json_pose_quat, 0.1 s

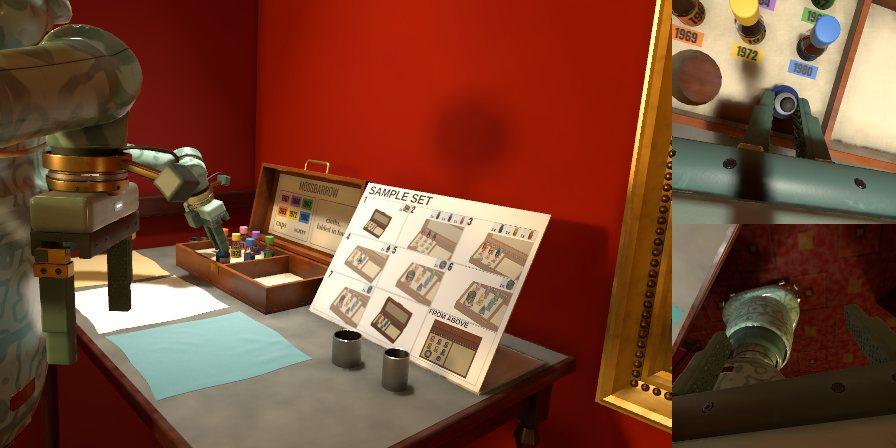R 352 -213 1009, 0 0 -100, 0 -100 0, 110. L 307 596 884, 31 29 -91, 67 -74 0, 20. Base. Camera 557 -681 1200, 2 98 -19, 100 -1 5
{"right": {"position": [0.352, -0.213, 1.009], "rotation": [0.000, -1.000, 0.000, 0.001], "gripper": 0.110}, "left": {"position": [0.307, 0.596, 0.884], "rotation": [0.079, -0.910, -0.353, -0.203], "gripper": 0.020}, "base": [0.000, 0.000, 0.000]}

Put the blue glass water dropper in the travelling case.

{"left": {"position": [0.308, 0.596, 0.878], "gripper": 0.011}}
